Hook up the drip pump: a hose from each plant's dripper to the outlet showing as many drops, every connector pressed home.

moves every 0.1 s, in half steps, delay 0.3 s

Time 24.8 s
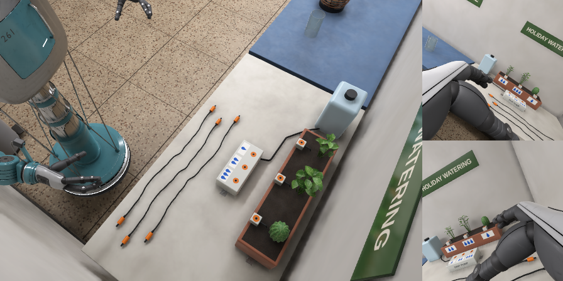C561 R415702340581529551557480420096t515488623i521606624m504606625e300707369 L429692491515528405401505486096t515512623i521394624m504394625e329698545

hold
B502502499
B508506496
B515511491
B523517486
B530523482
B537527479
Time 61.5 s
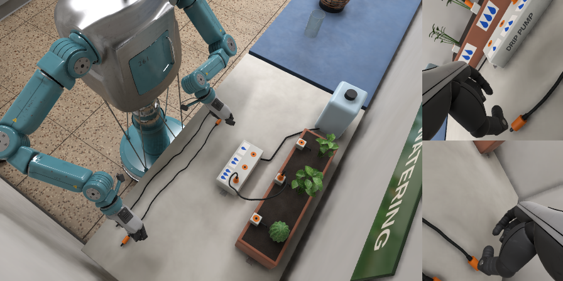C561 R439753302485595474583498445014t517527607i517567608m507543574e359686351 L516753415520596521418504557014t517474607i517433608m506457574e510729484

R494502498497500503500
hold
hold
hold
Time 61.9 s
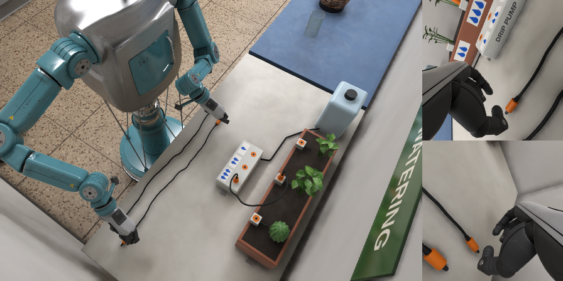C561 R433754300479592468584500445014t517527607i517567608m507543574e358684351 L512754419521593529419500559014t517474607i517433608m506457574e499735486

L500500500
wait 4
Re496518507
Re493542518
R500502500e494562526
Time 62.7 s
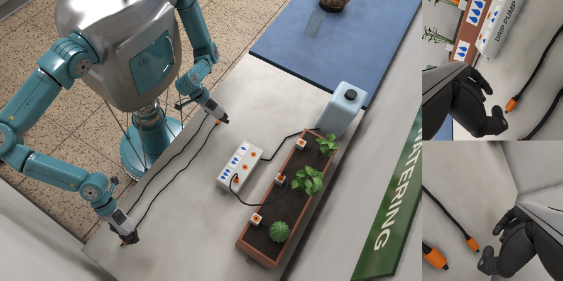C561 R433754300479592468584500445014t517527607i517567608m507543574e358683351 L512754419522593529419500559014t517474607i517433608m506457574e499735486

Re497570531
Re502576535
Re509580539
Re518582541
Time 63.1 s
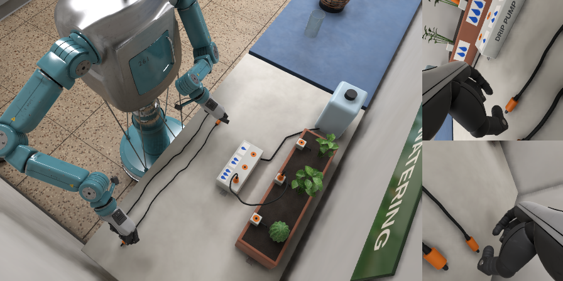C561 R433754300479592468584500445014t517527607i517567608m507543574e357695355 L512754419522593529419500559014t517474607i517433608m506457574e499735486

Re526580543
R500500500e534578544
Re544574545
Re552570544
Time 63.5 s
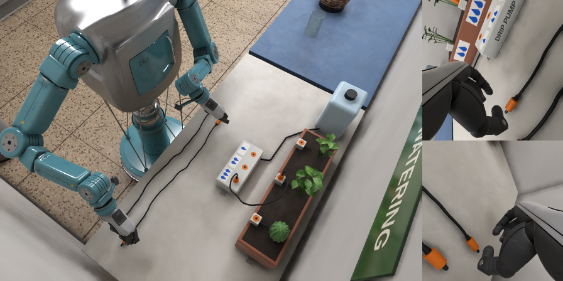C561 R433754300479593468584500445013t517527607i517567608m507543574e360711364 L512754419522593529419500559014t517474607i517433608m506457574e499735486

Re558564543
Re560556540
Re543534526
hold
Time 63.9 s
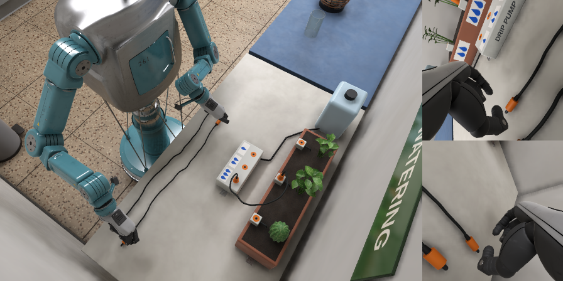C561 R433754300480593468584500445013t517527607i517567608m507543574e371726373 L512754419522593529419500559014t517474607i517433608m506457574e499735486

hold
hold
hold
R502514501496502502500 L500514500505496497500
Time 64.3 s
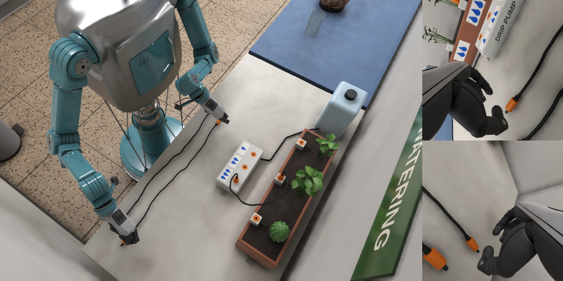C561 R433754300479592468584500445013t517527607i517567608m507543574e376730377 L513754419522593529419500559014t517474607i517433608m506457574e499735486

R500530503492502506500 L500530500508494494500
R502546504489502507500 L498544499511494491500
R502550504489500507500 L500550500512494492500
R502542504492500506500 L500542500510496495500
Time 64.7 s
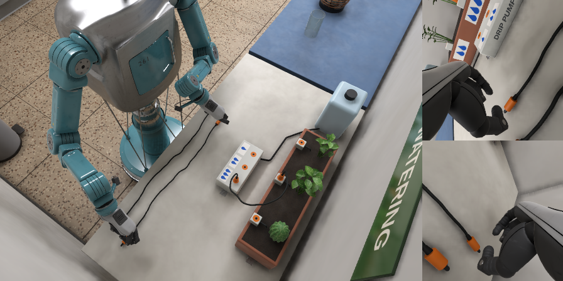C561 R433757300477591466583500445013t517527607i517567608m507543574e376731378 L512757419523592533418500557014t517474607i517433608m506457574e498735485

R500528500495500503500 L500526500
R500514500 L500512500501500498500
L500504500
hold
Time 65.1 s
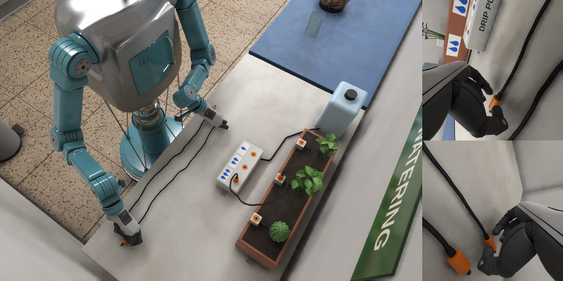C561 R433765300473588461583500444013t517527607i517567608m507543574e377734382 L513765419526588539416500555014t517474607i517433608m506457574e496736484

hold
Rt500502500i500497500 Lt500497500i500503500
Rt501505500i501495500 Lt500495500i500505500
Ri501495500 Li500505500
Rt500503500i501495500 Li500505500
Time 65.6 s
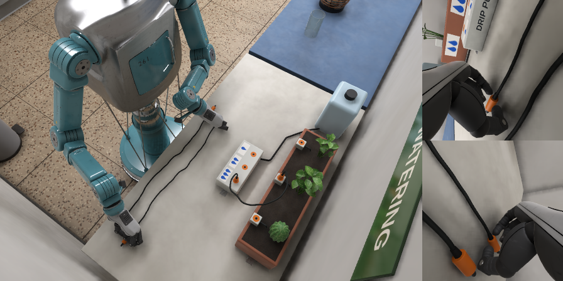C561 R433766300474588460583500444013t517527607i517567608m507543574e377734383 L513766419526588539416500555013t517473607i517433608m506457574e495736484

Ri501495500 Lt500498500i501505500
Rt500501500i501495500 Li501505500
Rt500502500i500497500 Lt500498500i501505500
Rt500505497i500495497m500500499 Lt500498498i500503498
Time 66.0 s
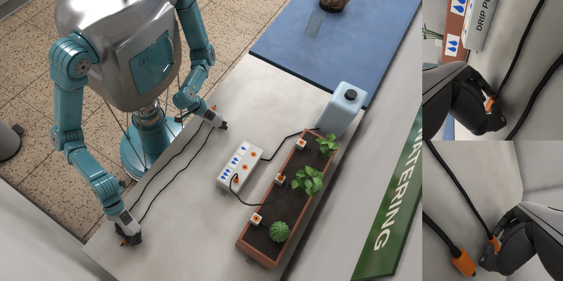C561 R433766300474588460583500444005t518532607i518560608m507543574e377734383 L513766419526588539416500555005t517468607i518439608m506457574e495736484

Rt501512493i502489493m500500497 Lt502490494i502510493m500500497
Rt502514492i503487491 Lt502482490i503516489
Rt501509495i502490494m500500497 Lt502481489i504518488m500500497
R500492500504500498500t501506497i501492495m500500497 L500494500495500503500t502479488i503520487m500500497
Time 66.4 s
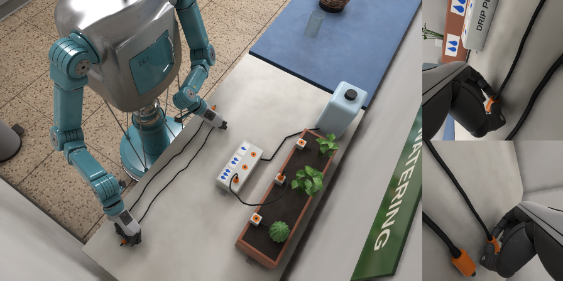C561 R433766300474588460583500444003t518533606i519558608m507544572e377734383 L513766419526588539416500555003t518467606i519442608m506457574e495736484

R501482498511500493500i502492496m500500497 L500484500489500507500i504520487m500500497
R508466496517502486500m500500497 L504472498483500511500m500500497
R517458499524504481500 L507462495477500515500i504520486m500500497
R534454497525506477500i501492495m500500497 L513462490471498515500
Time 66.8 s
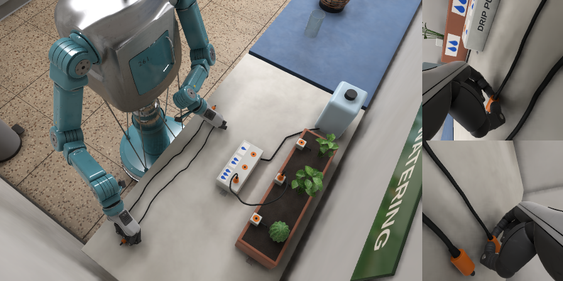C561 R433764300475590463583500444002t518534605i518558607m507544568e376733381 L513764419524590536416500555002t518467607i519442608m506457569e496736485

R549456497526508472500 L520466486469496515500m500500497
R559458498525510471500m500500497 L527468481469494515500
R565460497525512471500 L528470479467494514500e512498513
R567462499525512471500 L528472479467494514500m500499498
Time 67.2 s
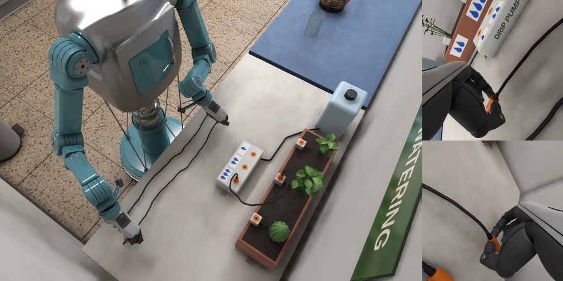C561 R441755300490598480580496441002t518534605i519558608m507544565e382731375 L515757417513597518416502554002t518467607i518442609m506456566e497737489

R565462497523512470500m500501499 L531472479467494514500
R565462497523512470500 L529472478467494514500e514498514
R565462497525512471500 L528472479468494513500e527492518
R567464499523512472500 L529472478467494514500e533490520
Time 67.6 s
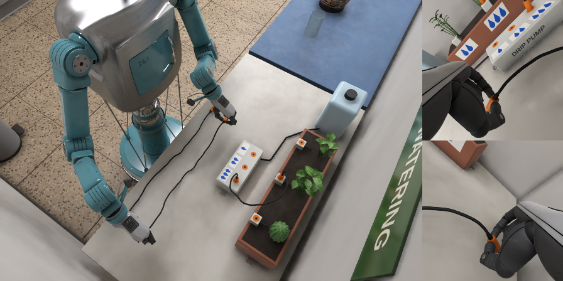C561 R455747301510599498574491433002t518534605i519558608m507544563e393730370 L520751411502600495413505549003t518467607i518442609m506456563e499737492

R568464500522512471500 L529476478469494515500e532490521
R576466504522512471500 L531478476469494515500e517494517
R584466506522512471500 L530480473467494514500e502500513
R593470508520510473500 L530486470467494514500e495504509
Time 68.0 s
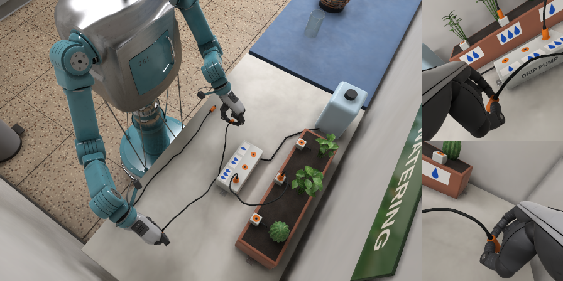C561 R470739301531594513565489425002t518534605i519558607m507545563e405728367 L526745406493596472410506544003t518467607i518442609m506456563e505735495

R600472511521510476500 L533490467467494514500e496504505
R602472513521510476500 L534492466467494514500e505500507
R602472513519510474500i502491495e559482508 L535494464467494514500e512494508
R603472514519510474500t500506497e538480498 L535494464467494514500e509496502
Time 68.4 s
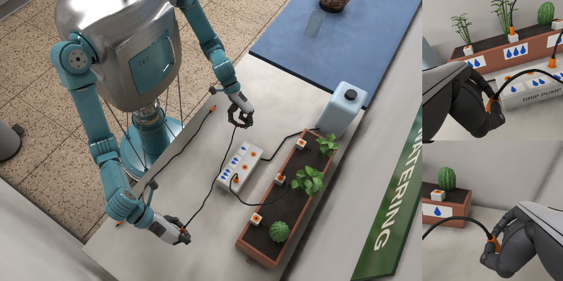C561 R490732303550583524557489419002t518534605i519558607m507545563e419725367 L532741398485585450408506539003t518467607i518442609m506456563e505735497

R602474515519512474500i501491494e531478495 L534494463467494514500e498500496
R601474514520512473500t500509496i501489493e529476493 L532496462467492514500e502498494
R602474515520510473500t501511495i502487492e530472489 L531496463467492514500e508494494
R598480514521510476500t501513493i503485490e527470486 L528500464470494514500e505496491
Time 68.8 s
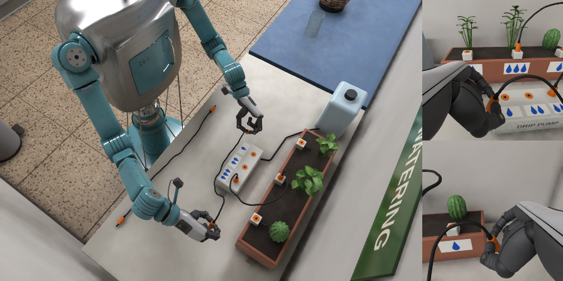C561 R512726306566568531549492413002t518534605i519558608m507545563e428720367 L540740390479569431406504533003t518467607i518442609m506456563e507734497

R588490514519510477500t502515492i504484489e526470488 L521508463473496511500e502498486
R572508514514510480500t502517491i504482488e519478493 L510518464477496509500e499498483
R554522514511508483500e519488503 L500526466484496507500e490500481
R532526511509504489500t502519490i504480487 L496526473490498505500
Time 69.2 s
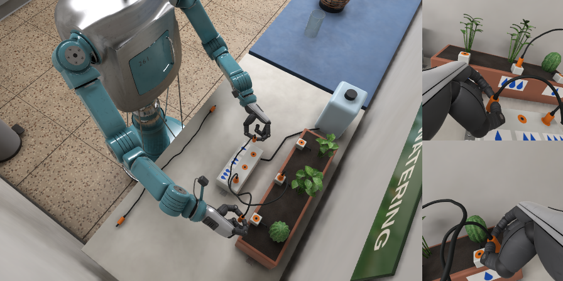C561 R534721310579550535542497409002t518534605i519558607m507545563e435714365 L545739381476550417404502529003t518467607i518442609m506456563e508733495

R518518507505502494500t502517491i504481488 L494518482495498503500
R509510502t501513494i503485491m500501499 L496510492
Rt501509496i502488493m500501498
Rt501508497i502490494m500501499
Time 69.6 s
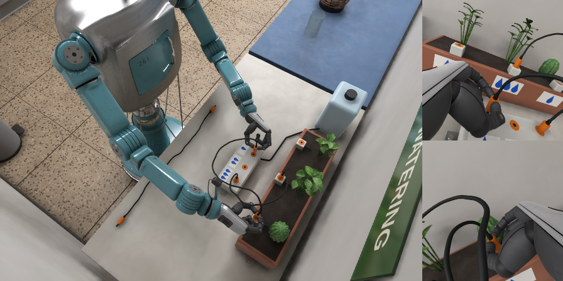C561 R542725312584541535538500408002t518534606i519557608m507545563e438712366 L545743376476542412404500527003t518467607i518442609m506456563e506733491

L502500501500500500500
Rm500500501
hold
hold
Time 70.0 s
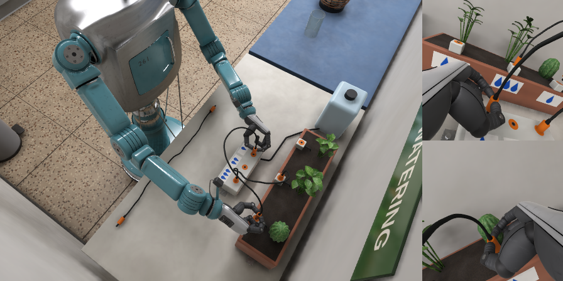C561 R543725312584541535538500408003t518534606i519558608m507546561e439712366 L545744375476541412404500526003t518467607i518442609m506456563e506733491

hold
hold
hold
R499506502504502498500 L500506500503500497500
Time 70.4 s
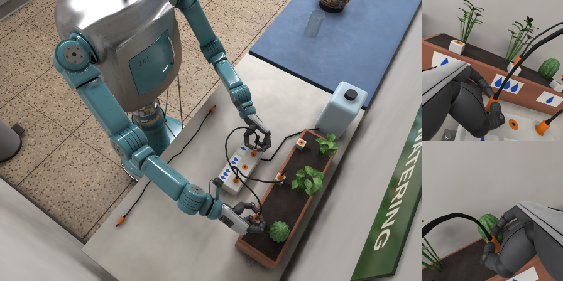C561 R543725312584541535538500408003t518534606i520558608m507546562e439712366 L545744375476541412404500526003t518467607i518442609m506456563e506733491

R499510502510502495500 L502512501505500494500
R499510502508500496500 L500512500505500494500
R498510499504500498500 L500510500
R500510500 L500510500503500500500
R500510500 L500510500
